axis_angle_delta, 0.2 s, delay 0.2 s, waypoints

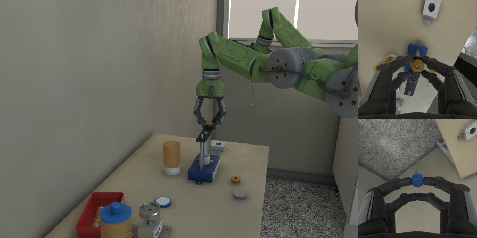R 536 -414 251, 31 -15 -94, 43 90 0, 17, tips 18 -16 131, 18 17 131, -18 5 130, -18 -6 130. L 552 -33 159, 0 1 -100, -91 -42 -1, 16, tips 18 16 147, 18 -16 146, -18 -17 147, -18 17 147. Base. Camera 119 941 519, 47 -83 -31, -87 -49 0

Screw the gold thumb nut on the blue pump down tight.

right position: 0.0 0.1 0.0; rotation: 0.01 0.28 0.96 0.6; gripper: 0.3; thumb: 0.0 1.4 -0.8; index: -0.2 -2.3 -1.6; middle: 0.0 -2.1 -1.5; ring: 0.0 2.0 -1.5
left position: 0.0 0.0 -0.1; rotation: -0.01 -0.02 1.00 41.6; gripper: 0.7; thumb: 0.0 -0.5 0.0; index: 0.0 0.5 0.1; middle: 0.0 0.6 0.0; ring: 0.0 -0.6 0.0
base: 0.0 -0.1 0.0
